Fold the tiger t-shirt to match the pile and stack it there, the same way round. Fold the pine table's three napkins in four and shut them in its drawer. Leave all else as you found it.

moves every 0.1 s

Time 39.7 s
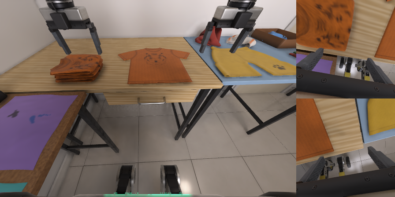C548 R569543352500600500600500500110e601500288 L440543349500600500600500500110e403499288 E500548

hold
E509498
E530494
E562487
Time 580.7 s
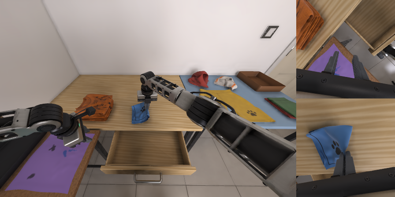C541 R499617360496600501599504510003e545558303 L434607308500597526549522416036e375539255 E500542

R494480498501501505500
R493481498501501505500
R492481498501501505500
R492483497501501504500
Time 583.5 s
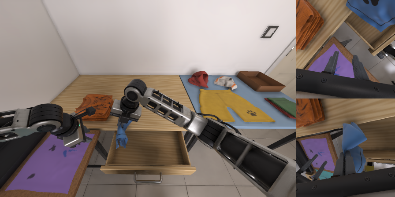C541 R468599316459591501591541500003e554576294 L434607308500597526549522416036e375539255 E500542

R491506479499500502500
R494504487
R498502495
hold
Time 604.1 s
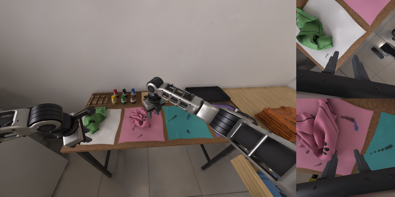C541 R510618345501600502589498546043e566568299 L434607308500597526549522416036e375539255 E500542

R497510497498516501500
R498513498499510501500
R499516499
R499517500
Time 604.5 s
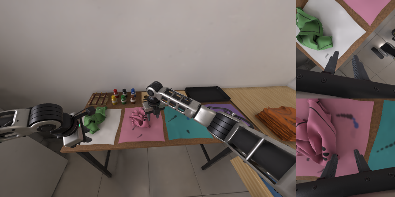C541 R509623344500600500594500534043e564571297 L434607308500597526549522416036e375539255 E500542

R498516499
R498513499
R498510500
R498508500
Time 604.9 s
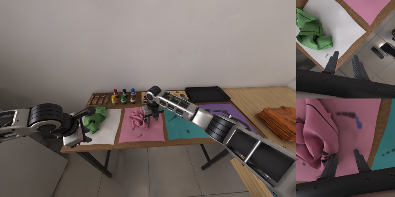C541 R508629344500600500594500535043e563573296 L434607308500597526549522416036e375539255 E500542

R499507499
R500507499
R500506500
R500504500
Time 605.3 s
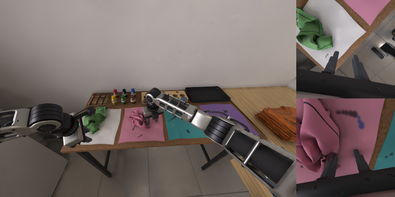C541 R508631344500600500594500535042e562574296 L434607308500597526549522416036e375539255 E500542

R500503500
hold
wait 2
R500502500499500500497
hold
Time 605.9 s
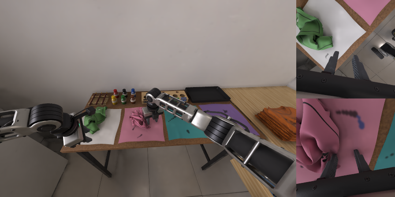C541 R508632344499600500594501535039e562574296 L434607308500597526549522416036e375539255 E500542

R499502500500500499493
R499502500
R499502500500500499495
hold
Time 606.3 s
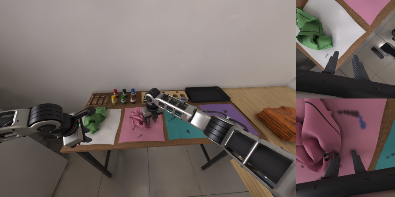C541 R507632343500600500594500535030e561574296 L434607308500597526549522416036e375539255 E500542

R499502500500500500496
R498502499
R498502499500500500496
R497502499
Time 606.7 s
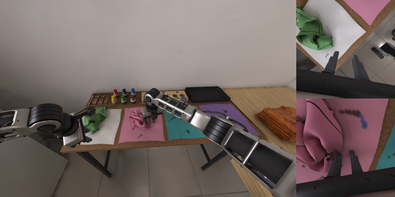C541 R507632343499600500594501535022e561574296 L434607308500597526549522416036e375539255 E500542

R497502499500500499495
R497502499
R497502499500500500496
R497502498
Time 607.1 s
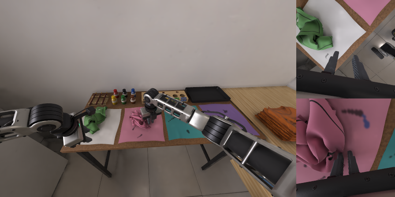C541 R505632343500600500594500535013e560574296 L434607308500597526549522416036e375539255 E500542

R497502498500500500488
R496502498e498497502
R497502499
hold
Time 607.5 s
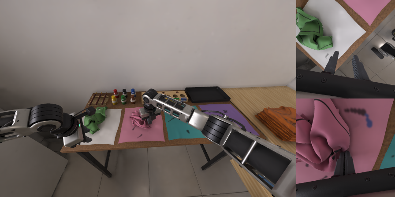C541 R504632342500600500594500535001e560573296 L434607308500597526549522416036e375539255 E500542

hold
hold
R500501500
R500500500
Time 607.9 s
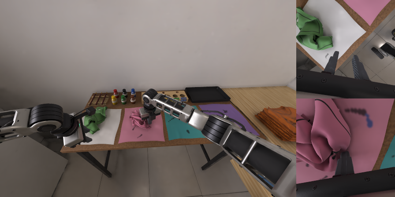C541 R504632342500600500594500535000e560573296 L434607308500597526549522416036e375539255 E500542

R499497499
R499493499
R499489500
R499486500
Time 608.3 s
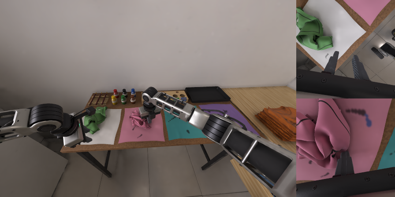C541 R503628342500600500594500535000e560573297 L434607308500597526549522416036e375539255 E500542

R499485500
R499484500
R500487500
R500493500
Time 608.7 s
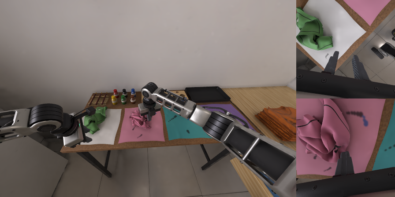C541 R503622342500600500594500535000e561571298 L434607308500597526549522416036e375539255 E500542

hold
hold
hold
R505501501499501501515
R510501501499502502531
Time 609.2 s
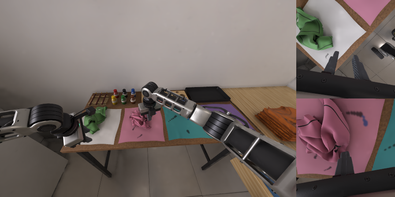C541 R504622342499600500594501535007e561571298 L434607308500597526549522416036e375539255 E500542

R510502501499503502500
R508504500499502502515
R505505500499502503500
R503505500500502503500
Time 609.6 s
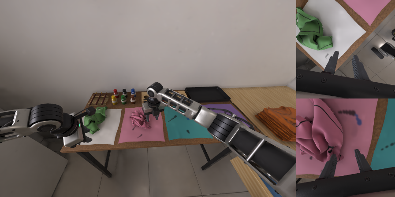C541 R508624342496600498595505531046e565572296 L434607308500597526549522416036e375539255 E500542

R501508500
R499511499
R497513499
R498513500
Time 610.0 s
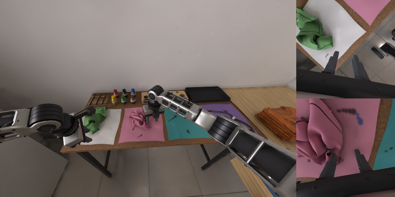C541 R507628342494600499595506530046e565574295 L434607308500597526549522416036e375539255 E500542

R499511500
R499507500
R499505500
R500504500
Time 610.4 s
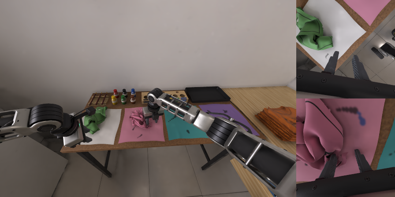C541 R507631342494600499595506530046e564575295 L434607308500597526549522416036e375539255 E500542

hold
hold
R500501500499500500495
hold
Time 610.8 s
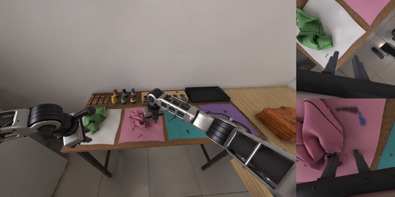C541 R507632342494600498595506530041e564575295 L434607308500597526549522416036e375539255 E500542

hold
hold
R500501500500500500495
hold
R499501499500500500496
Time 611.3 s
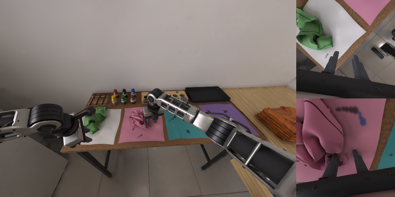C541 R507632342495600498595506530036e563575295 L434607308500597526549522416036e375539255 E500542

hold
R498501499500500500495
hold
R498501499500500501495
